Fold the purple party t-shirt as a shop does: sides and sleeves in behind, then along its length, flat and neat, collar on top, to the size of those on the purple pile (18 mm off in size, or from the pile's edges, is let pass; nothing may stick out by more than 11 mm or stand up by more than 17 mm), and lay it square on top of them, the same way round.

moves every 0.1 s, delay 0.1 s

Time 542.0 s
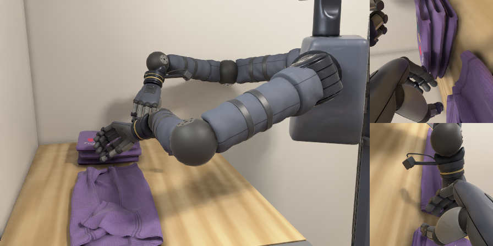C513 R469578569486599497491496401022t515528624i521565625m504565625r487566621l472568609e535545644 L437592548420558483528510404034t515479625i521428626m504430626r487430623l472425610e501556455

L500495501l500498500
Lt500499500i500501500r500498500
hold
hold
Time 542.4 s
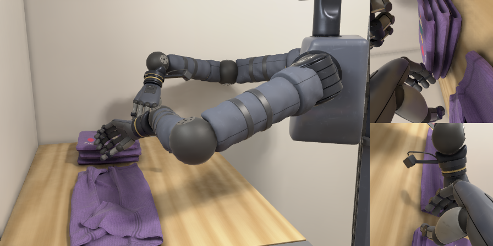C513 R469578569486599497491496401022t515528624i521565625m504565625r487566621l472568609e535545644 L437590548420558483528510404043t515482625i521425625m504424625r487425622l473422609e501556455

L499496499501500499500
L498492499501500496500
L496489499502500493500
L495487498503500491500
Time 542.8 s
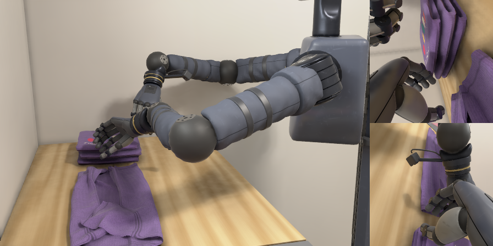C513 R469578569486599497491496401022t515528624i521565625m504566625r487566621l472568609e535545644 L437588548422561484528510405042t515482625i521425625m504424625r487425622l472422609e501554455

L493487497503500489500
L492489497503500488500e496481499
L491491497503499487500
L491493497503498487500
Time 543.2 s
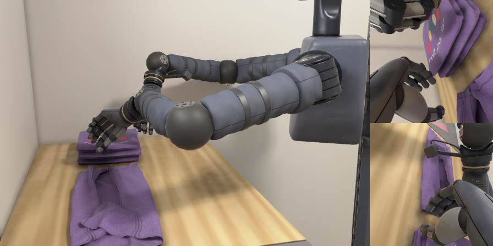C513 R469578569486599497491496401022t515528624i521565625m504565625r487566621l472568609e535545644 L434584547433573487530510405042t515482625i521425625m504424625r487425622l472422609e499548454

L491494497504498487500
L491495497504499487500
L490496497503499487500
L490497497503498487500
